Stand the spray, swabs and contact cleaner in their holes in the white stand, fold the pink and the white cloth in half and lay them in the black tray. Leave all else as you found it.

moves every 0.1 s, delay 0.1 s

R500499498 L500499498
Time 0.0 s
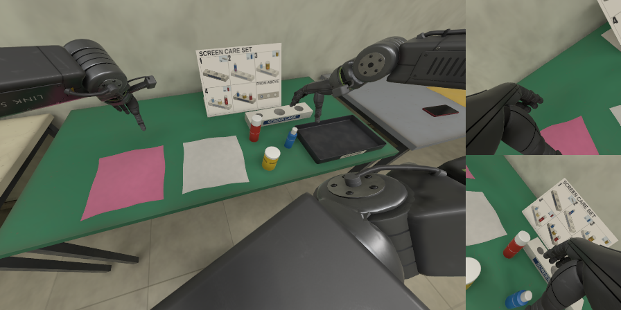C552 R558573356500600500445500583081t513490603i518589604m503590605r489590602l476588586e610512275 L430572346500600500555500417081t513510603i518411604m503410605r489410602l476412586e407517260 E467552

E510499
E535496
E569493
E597490
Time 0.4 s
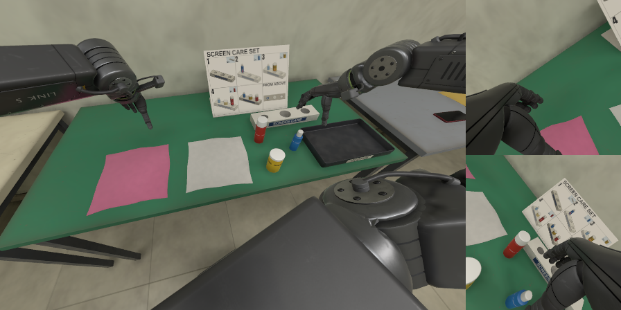C551 R567573351500600500451500587081t513490603i518589604m503590605r489590602l476588586e613512267 L438573351500600500549500413081t513510603i518411604m503410605r489410602l476412586e409517266 E471552

E609490
R499499499 E599490
E570493
hold
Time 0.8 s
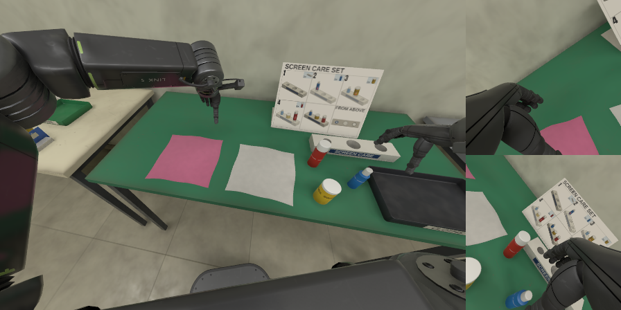C549 R609574313500600500491500600081t513490603i518589604m503590605r489590602l476588586e616513218 L492573366500600500509500400081t513510603i518411604m503410605r489410602l476412586e431518301 E495549

hold
hold
hold
hold
hold
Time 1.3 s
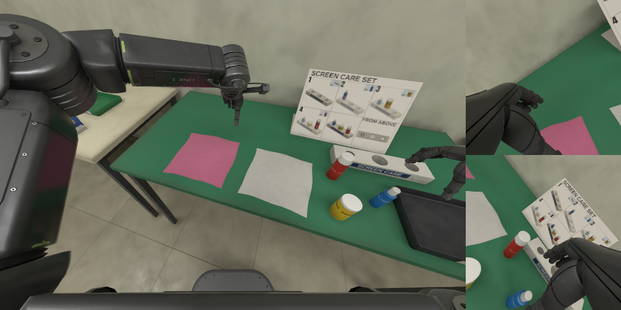C548 R616574303500600500500500600081t513490603i518589604m503590605r489590602l476588586e615513207 L504573366500600500500500400081t513510603i518411604m503410605r489410602l476412586e437518307 E500549

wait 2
Li501500500r500511501l500503502
Li502500500m501500500r500539494l501520506
Lm502500500r501551474l505547495
Lr502540458l506551471
Lr502518461l504532461
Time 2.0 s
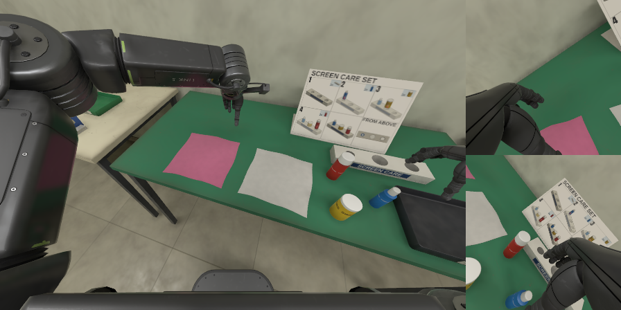C548 R616574303500600500500500600081t513490603i518589604m503590605r489590602l476588586e615513207 L504573366500600500500500400081t513510603i520411604m505410605r490457587l480449588e437518307 E500549

Lr500504479l501509473
Lr501501492l500499487
Lr500500498l500499496
Lr500500499l500499497
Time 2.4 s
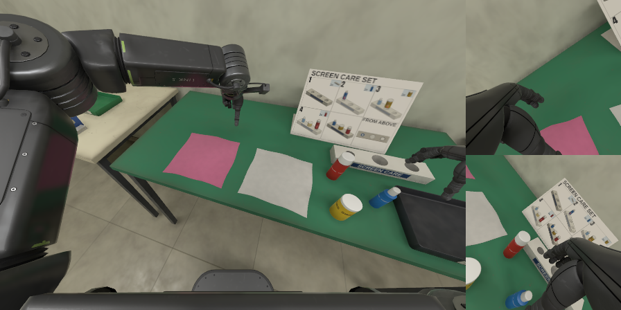C548 R616574303500600500500500600081t513490603i518589604m503590605r489590602l476588586e615513207 L504573366500600500500500400081t513511603i520411604m505410605r492466556l482468552e437518307 E500549

Ri501500500r500489501l500497502
Rm501500500r500467495l501480506
Ri502500500m502500500r501449473l505453495
Rr502457459l506449471
Rr502479460l504468461
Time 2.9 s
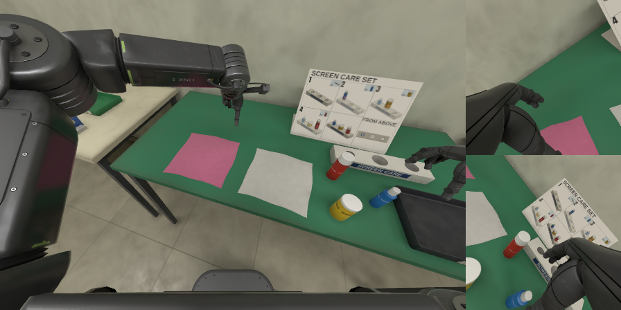C548 R616574303500600500500500600081t513490603i519589604m504590605r490555595l478564592e615513207 L504573366500600500500500400081t513511603i520411604m505410605r491466556l482467551e437518307 E500549

Rr501495481l501492470
Rl500500489
Rr500500498l501500497
R499500499r500501497l500500498
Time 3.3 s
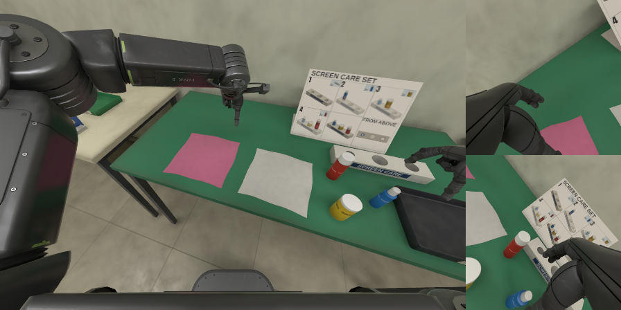C548 R616574303500600500500500600081t513489603i520589604m505590605r492533558l482532552e615513207 L504573366500600500500500400081t513511603i520411604m505410605r491466556l482467550e437518307 E500549

R497503500500501502500r500500498l500501498e505508501
R493507501501501506500r500500499e509516501
R488513504501502510500e515528501
R482517507501501513500e519537504
R473521512501501516500e522545511
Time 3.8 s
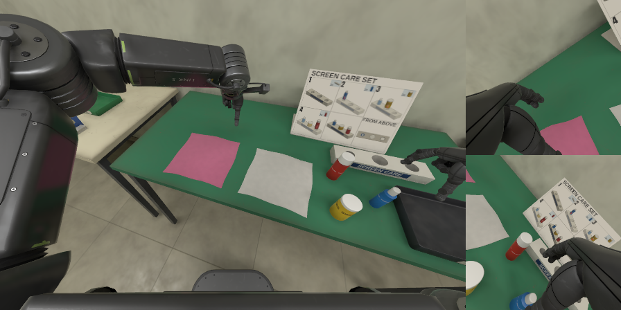C548 R614576304494600500501500600081t513489603i520589604m505590605r492533556l482533550e617517207 L504573366500600500500500400081t513511603i520411604m505410605r491466556l482467550e437518307 E500549

R463522518500499518500e524552519
R452521524499497518500e525557530
R443517530498494516500e524557542
R435510533498492513500e520550554
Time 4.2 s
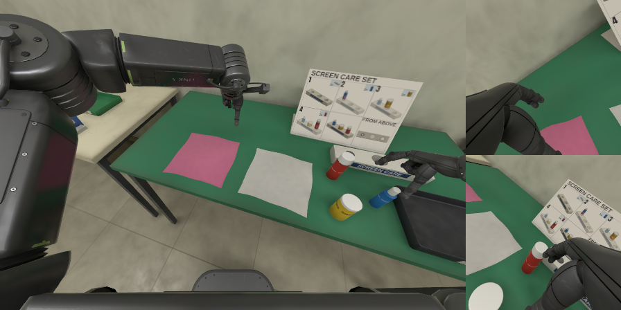C548 R603584309475597500501500600081t513489603i520589604m505590605r492533556l482533550e625534212 L504573366500600500500500400081t513511603i520411604m505410605r491466556l482467550e437518307 E500549

R430503534497490509500e515539564 Le500501500
R428495533497489503500e510524571
R431488530498489497500e503509575
R437483526500491492500e497494572 Le501502501
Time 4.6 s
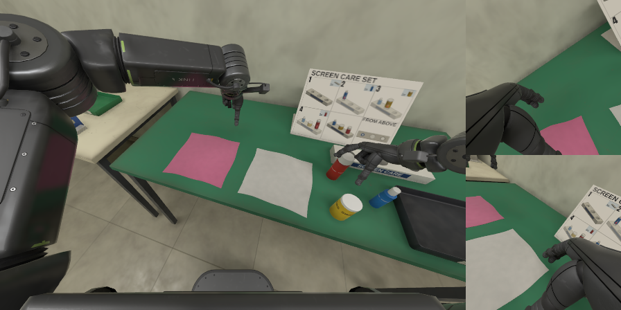C548 R580586320463593493490503599081t513489603i520589604m505590605r492533556l482533550e630548232 L504573366500600500500500400081t513511603i520411604m505410605r491466556l482467550e437518307 E500549

R446480522501493488500e491481566 L499499499
R457477518503496484500e487469558
R468476515505499482500e484461548
R478477513506501482500e484460536
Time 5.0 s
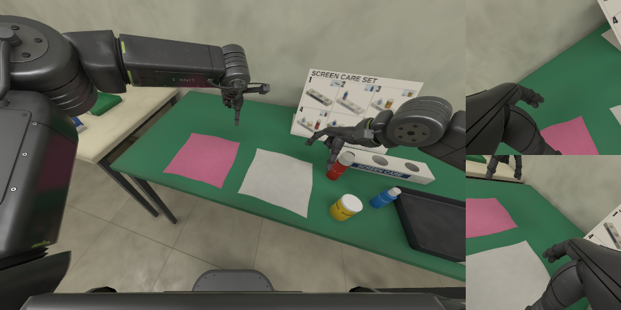C548 R562581328475596490481505598081t513489603i520589604m505590605r492533556l482533550e628544254 L504573366500600500500500400081t513511603i520411604m505410605r491466556l482467550e437518306 E500549

R486478510507502484500e484460525
R491481508506502486500e487468518
R495485505505502490500e489476512
R497491503503502493500e494485507
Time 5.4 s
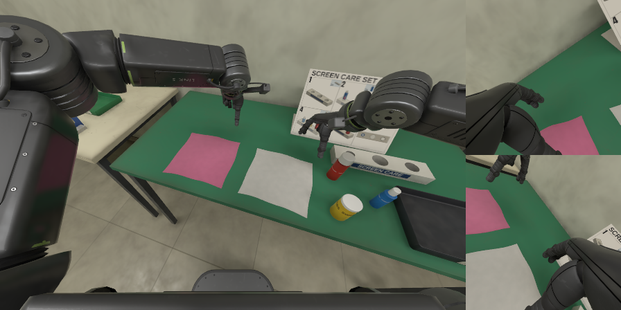C548 R557574333494600497484502599081t513489603i520589604m505590605r492533556l482533550e624531264 L504573366500600500500500400081t513511603i520411604m505410605r491466556l482467550e437518306 E500549

Re497491503
hold
hold
hold
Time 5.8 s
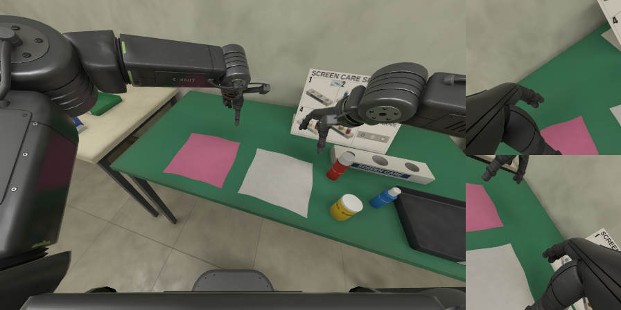C548 R557572334500600500485500599081t513489603i520589604m505590605r492533556l482533550e622527266 L504573366500600500500500400081t513511603i520411604m505410605r491466556l482467550e437518307 E500549

hold
hold
R498498498
hold
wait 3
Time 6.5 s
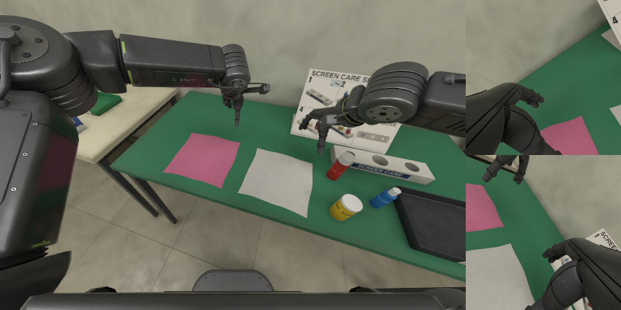C548 R556572334500600500485500599081t513489603i520589604m505590605r492533556l482533550e622527266 L504573366500600500500500400081t513511603i520411604m505410605r491466556l482467550e437518307 E500549

B498496498
B495486494
B490473489
B485462484
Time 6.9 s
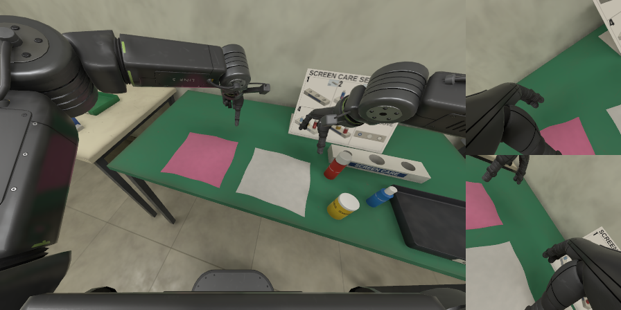C548 R557571334501600499485501599081t513489603i520589604m505590605r492533556l482533550e622527266 L505574365501600500500500400081t513511603i520411604m505410605r491466556l482467550e438518306 E500549

R506500497 B480452479
B477445476
B475441475
B475440474
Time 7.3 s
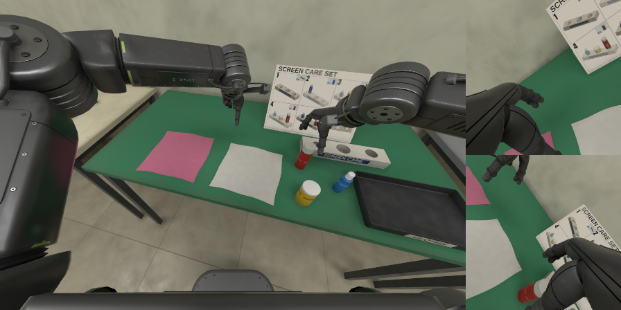C548 R556571333500600500485500599081t513489603i520589604m505590605r492533556l482533550e618527268 L504573365500600500500500400081t513511603i520411604m505410605r491466556l482467550e433518307 E500549

B476442475
B478447477
B482455480
B486465485
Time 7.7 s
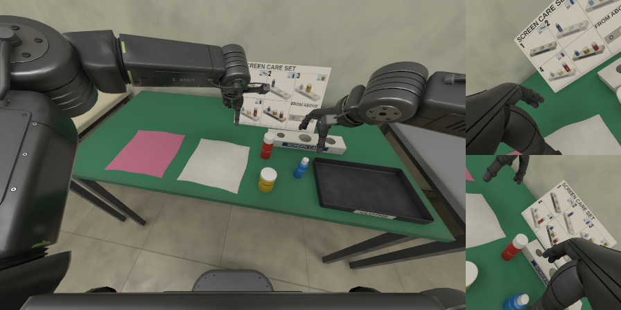C548 R556572334500600500485500599081t513489603i520589604m505590605r492533556l482533550e618527268 L504573366499600500500500400081t513511603i520411604m505410605r491466556l482467550e433518307 E500549

B491477490
B496490496
hold
hold
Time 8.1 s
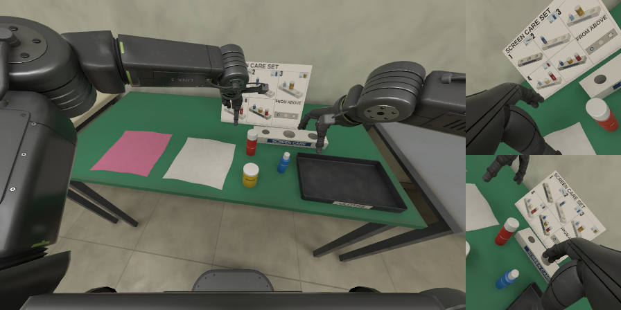C548 R555572334500600500485500599081t513489603i520589604m505590605r492533556l482533550e620527267 L503573366500600500500500400081t513511603i520411604m505410605r491466556l482467550e435518307 E500549

R497505503t500505501i500492501m500495500 B500499500
R499511507t500510501i500487501m500489500
R498520514t500508501i500494501m500488500
R493528520t500506500i500496500m500495500
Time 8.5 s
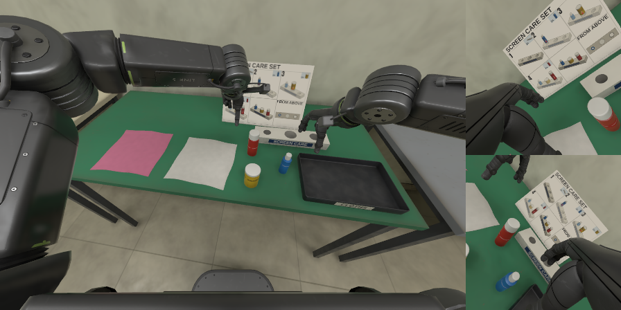C548 R556574335500600499485501599071t513496604i520579606m505582605r492533556l482533550e621527267 L504573366500600500500500400081t513511603i520411604m505410605r491466556l482467550e437518307 E500549

R489535526t500505500i500497500m500496500
R488540528t500505501i500498500m500498500r500500499
R491542523t500516500i500493500m500491499r500500498l500500498e485506527
R494540516t500503500i500499500m500499500r500500499l501500500e488508522
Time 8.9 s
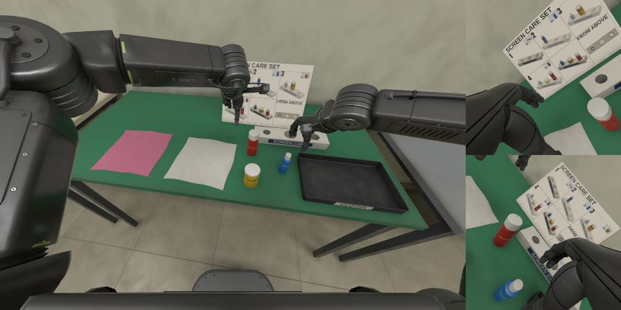C548 R553585344500600499485501599061t513503605i520576606m505576605r492534556l482533550e618528275 L504573366500600500500500400081t513511603i520411604m505410605r491466556l482467550e437518306 E500549

R496532508t500512499i500494500m500494500r500500499l500500499
R497524503t500493499i500503499m500503500r500500501l500500501
R498514500i500502500
Rm500504500
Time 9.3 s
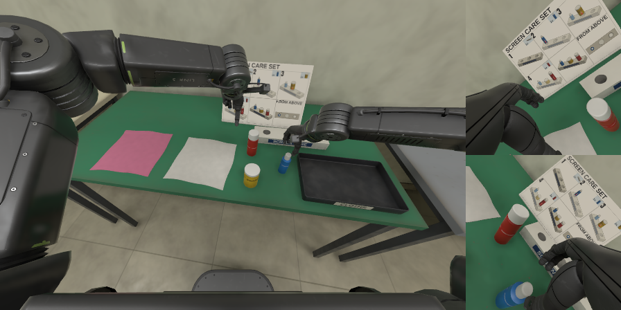C548 R552596347500600499485501599052t513509605i520573605m505573605r492533555l482533550e614531281 L504573366500600500500500400081t513511603i520411604m505410605r491466556l482467550e437518306 E500549

Rt500496500i500501500
hold
hold
R500505499501500500500t500505500i500498500m500497500
R501512499t500506500i500495500m500495500
